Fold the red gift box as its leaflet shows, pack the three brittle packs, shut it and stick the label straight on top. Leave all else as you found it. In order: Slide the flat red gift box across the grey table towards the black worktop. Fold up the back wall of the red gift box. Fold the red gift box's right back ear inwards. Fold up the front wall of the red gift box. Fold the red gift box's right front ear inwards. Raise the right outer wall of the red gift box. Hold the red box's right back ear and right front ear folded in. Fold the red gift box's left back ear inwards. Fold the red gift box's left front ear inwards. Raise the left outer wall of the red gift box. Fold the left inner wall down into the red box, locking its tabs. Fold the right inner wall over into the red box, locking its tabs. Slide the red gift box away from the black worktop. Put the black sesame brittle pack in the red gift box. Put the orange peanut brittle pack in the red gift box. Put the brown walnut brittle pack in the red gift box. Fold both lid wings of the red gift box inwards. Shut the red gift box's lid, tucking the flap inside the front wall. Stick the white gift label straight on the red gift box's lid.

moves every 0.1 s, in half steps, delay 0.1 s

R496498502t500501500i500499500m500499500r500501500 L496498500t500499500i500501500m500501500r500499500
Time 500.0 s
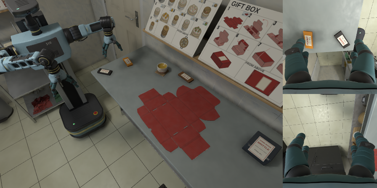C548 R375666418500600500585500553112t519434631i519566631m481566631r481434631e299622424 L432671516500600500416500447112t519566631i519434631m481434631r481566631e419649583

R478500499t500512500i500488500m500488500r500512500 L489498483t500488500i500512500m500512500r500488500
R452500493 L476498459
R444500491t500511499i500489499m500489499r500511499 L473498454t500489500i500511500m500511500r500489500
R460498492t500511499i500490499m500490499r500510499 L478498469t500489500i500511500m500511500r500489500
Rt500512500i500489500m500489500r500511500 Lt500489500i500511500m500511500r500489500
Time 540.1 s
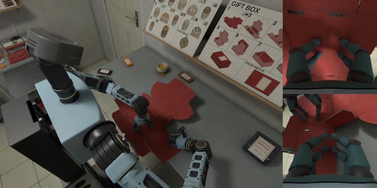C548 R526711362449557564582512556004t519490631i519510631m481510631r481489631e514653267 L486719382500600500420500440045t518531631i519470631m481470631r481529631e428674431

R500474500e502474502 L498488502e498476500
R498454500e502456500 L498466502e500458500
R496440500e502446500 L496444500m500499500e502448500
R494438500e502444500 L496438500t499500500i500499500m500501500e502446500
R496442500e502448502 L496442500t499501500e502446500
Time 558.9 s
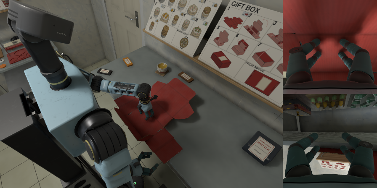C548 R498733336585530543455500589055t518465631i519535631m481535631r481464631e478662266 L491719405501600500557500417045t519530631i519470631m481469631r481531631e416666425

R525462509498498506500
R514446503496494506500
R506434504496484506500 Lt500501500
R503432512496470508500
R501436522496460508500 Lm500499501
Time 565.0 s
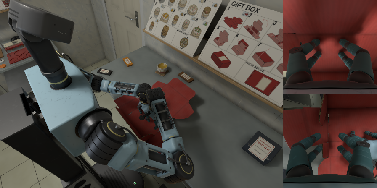C548 R506693374500600499443500582041t518471631i519528631m481528631r481472631e518650300 L491719405500600500557500418044t519530631i519470631m481470631r481531631e417665425

R542500506 Lt500501501m500498501
hold
Lr500500501
hold
R498504500 Lt500502500
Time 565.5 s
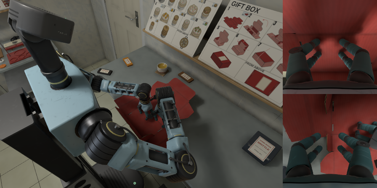C548 R514693375500600500443500582041t518471631i519528631m481528631r481472631e520648300 L491719405500600500557500418044t519529631i519470631m481470631r481531631e417665425

R498518500
R498536500
R498548500
R498552500 Lm500497500r500499500
R496552500
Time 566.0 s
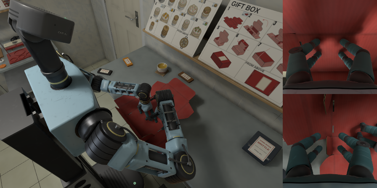C548 R513699375500600500443500582041t518471631i519528631m481528631r481472631e519649299 L491719405500600500557500418046t519531631i519469631m481470631r481531631e417665425

R498548498
R498534500 Li500501500
hold
Lm500498501
R498500500 Lr500500501
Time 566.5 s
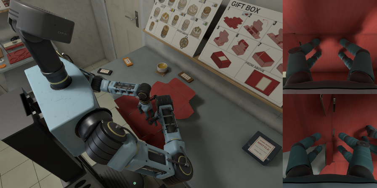C548 R513707375500600500443500582041t518471631i519528631m481528631r481472631e517651299 L491719405500600500557500418046t519531631i519469631m481469631r481530631e416666425

hold
Rt500506500i500495500m500495500r500505500
hold
Rt500506500i500495500m500495500r500505500
Rt500506500i500495500m500495500r500505500
Rt500506500i500495500m500495500r500505500
Rt500506500i500495500m500495500r500505500 Lt500500501
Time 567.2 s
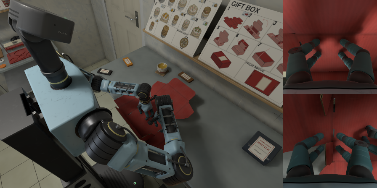C548 R513707375500600500443500582028t518479631i519522631m481522631r481477631e517651299 L491719405500600500557500418046t519531631i519469631m481470631r481530631e416665425

Rt500506500i500495500m500495500r500505500
Rt500506500i500495500m500495500r500505500
Rt500506500i500495500m500495500r500505500 Lm500498501
Rt500506500i500495500m500495500r500505500
Rt500506500i500495500m500495500r500505500
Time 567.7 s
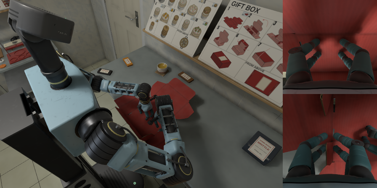C548 R513707375500600500443500582011t518489631i519515631m481515631r481485631e517651299 L491719405501600500557499418046t519531632i519469631m481469631r481530631e416666425

Rt500505500i500495500m500495500r500505500 Li500502501r500501500
Ri500495500m500495500r500505500
Ri500495500m500495500r500505500
R498500500i500495500m500495500r500505500 Lt500500499
R488504499t500503499i500497499m500498499r500503499 Li500502500
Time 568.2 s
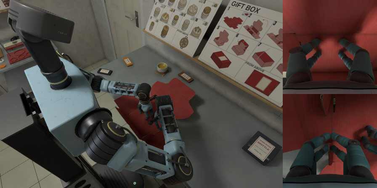C548 R513707375500600500443500582000t518495632i519509631m481508631r481491631e517651299 L491719405501600500557500418046t519531632i519469631m481470631r481530631e416666425

R478508499t500505497i500495497m500496497r500505497 Lm500497501
R470510494t500505498
R471512490m500496498 L492508502498502500500
R478510491 L474480500496508496500
L454452503493518490500e446500539
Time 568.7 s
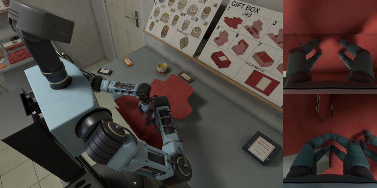C548 R509709374500600500443500582000t518496631i519508631m481508630r481492631e516652298 L490719405500600500556500417045t519531631i519470631m481470631r481531631e416665425

Ri500495498 L439442520485534479500i500499500m500498500
Rt500503498i500496498 L432454540481548475500m500501500
R492504496 L431470556478558471500m500502499r500499500
R488510493 L434476560478560469500
R485514489t500502499 L438478563478560467500
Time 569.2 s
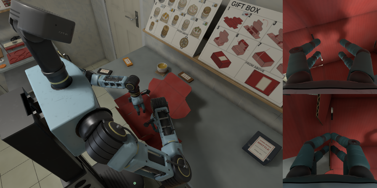C548 R508709373500600500443500582000t518496631i519509631m481508630r481492630e515653297 L479711410513599489532485407045t519531631i519470631m481468632r481531631e398664436

R485516489 L442480563480560465500
R488512491 L450484565482558463500
L460488566484556459500
L470492568487554455500
L476496569489552451500
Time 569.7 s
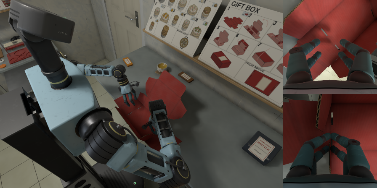C548 R505712371500600500443500582000t518496631i519509631m481508630r481492630e514653296 L468707424528590466483469406045t519531631i519470631m481469631r481530631e376652447

L482500569491550449500
Rt500502499 L488502569491548449500
L498506572489548449500
L512512573485548451500
Ri500497499 L538520570476540461500
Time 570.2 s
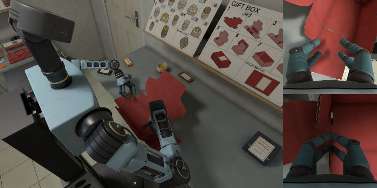C548 R505712371500600500443500582000t518496631i519509631m481508630r481492630e514653296 L465706439541573445440477424045t519531631i519470631m481469631r481530631e370647449

L564528564470532470500
L562524542475522483500
L539512516
hold
Rt500502499
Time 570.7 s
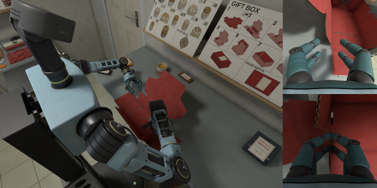C548 R505712372500600500443500582000t518496631i519509631m481508630r481492630e514653296 L474711451541551424420480443045t519531631i519470631m481469631r481530631e396654448

hold
hold
hold
hold
R500500498i500497498 L502498496
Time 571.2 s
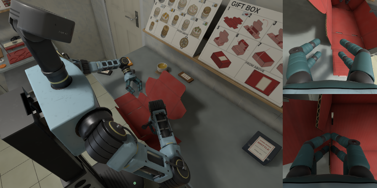C548 R505712371500600500443500582000t518496631i519509631m481508630r481492630e514653296 L475711451540552425420480443045t519531631i519470631m481469631r481530631e396654448

hold
L500498496
hold
hold
hold
L515506481498502502500t500496501i500505500m500505500r500495500
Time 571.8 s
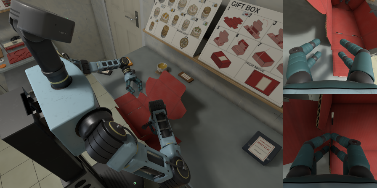C548 R505712371500600500443500582000t518496631i519509630m481508630r481492630e514653296 L475710450540552425420480443045t519531631i519470631m481469631r481530631e396654448

L530510462
L539510450498502502500t500495500i500505500m500505500r500495500
L535506452t500499500i500502500m500501500r500498500
L531502454t500495499i500507499m500507499r500493499
R500500498 L529500456t500497500i500502500m500503500r500497500
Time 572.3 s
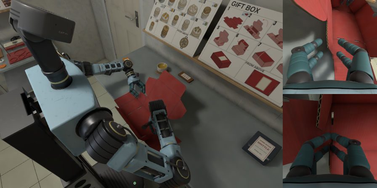C548 R505712371500600500443500582000t518496631i519509630m481508630r481492630e514653296 L481712443539552424420478444035t519526631i519475631m481474631r481525631e400656445

L529500456t500496499i500506498m500506499r500493498
L529500456t500499500i500499500m500500501r500501500
L529500454m500499500
L529500458500500500500t500501501i500498501
L518500471m500499500
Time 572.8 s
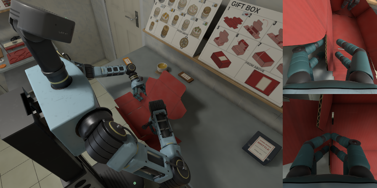C548 R505712371500600500443500582000t518496631i519509630m481508630r481492630e514653295 L488713433539552424420478445029t519522631i519478631m481478631r481522631e401659442

L509498484
hold
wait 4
L498500500
hold
hold
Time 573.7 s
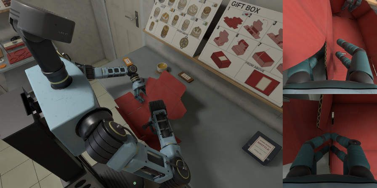C548 R505712371500600500443500582000t518496631i519509630m481508630r481492630e514653295 L489713431539552424420478445031t519523632i519477631m481477631r481523631e402659441

L498498498
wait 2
Lt500494500i500505500m500505500r500495500
hold
Lt500494500i500505500m500505500r500495500
Lt500494500i500505500m500505500r500495500
Lt500494500i500505500m500505500r500495500
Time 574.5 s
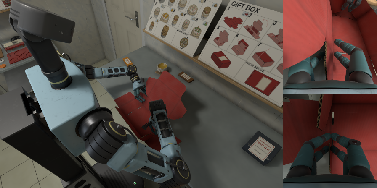C548 R505712371500600500443500582000t518496631i519509630m481508630r481492630e514653295 L489713431539552424420478445019t519517632i519482631m481482631r481518631e402659441

Lt500494500i500505500m500505500r500495500
Ri500496499 Lt500494500i500505500m500505500r500495500
Lt500494500i500505500m500505500r500495500
Lt500494500i500506500m500505500r500495500
Li500500499m500505500r500501500
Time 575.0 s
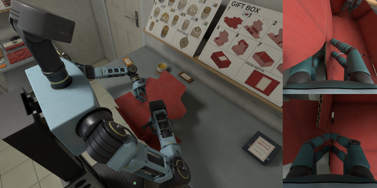C548 R505712371500600500443500582000t518496631i519509630m481508630r481492630e514653295 L489713431539552424420478444004t519507632i519488632m481489631r481512631e402659441

Li500500499m500505500
Lt500498499i500503499m500503500r500498499
Lt500493496i500513495m500508496r500488496
Lt500487493i500521490m500515491r500480491
Lt500484491i500527486m500521487r500476487
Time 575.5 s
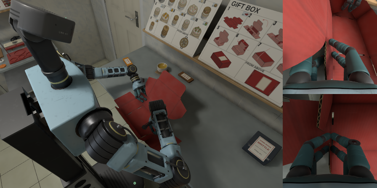C548 R505712371500600500443500582000t518496631i519509630m481508630r481492630e514653295 L489713430539552424420478445000t519503631i519488631m481495630r481510631e402659441

Lm500520488
R498500498i500497499 L498498500500500500500r500478488
Rt500495500i500503500m500502500r500497500 Li500525487
Rt500482501i500515501m500514501r500486501
Rt500476501i500522501m500521501r500479501
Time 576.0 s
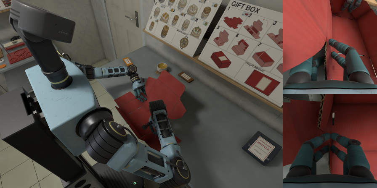C548 R505712371500600500443500582002t518493631i519510631m481509631r481490631e514653295 L489713431539552424420478445000t519503630i519489631m481495630r481509630e402659441

Rt500479500i500519500m500519500r500481500
hold
hold
Rt500499500r500498500
L498500498500500498500
R495498490t500501500i500499500 L492500494506500492500
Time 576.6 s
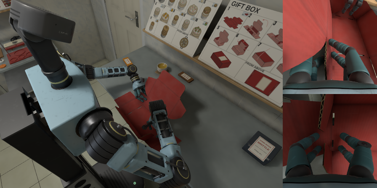C548 R505712371500600500443500582047t518468631i519531631m481530631r481470631e514653295 L489713431539552424420478445000t519503630i519489631m481495630r481509630e402659441

R491498481 L487502487511500485500
R485502475 L481504483515500479500
R481506479 L479506481517500475500e450506497
R485506487 L479508481517500475500
L481510483515502477500
